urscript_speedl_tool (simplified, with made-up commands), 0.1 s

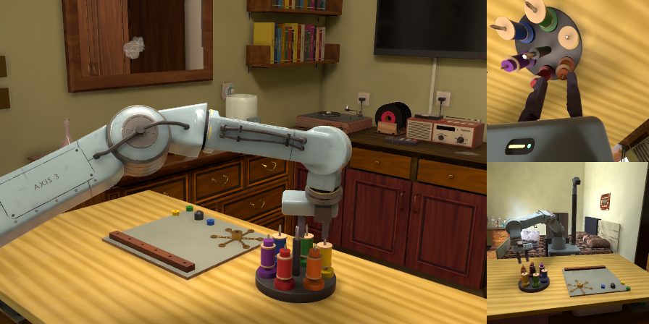R 160 389 975, 6 94 33, 99 -1 -15, 33. Base. Camera 527, 0 25 97, 100 -1 0

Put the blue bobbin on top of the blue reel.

speedl(in_tool([0.157, -0.119, -0.031, 0.00, 0.13, 0.10]), a=5)
rq_move(126)
set_base([0.000, 0.000, 0.00])
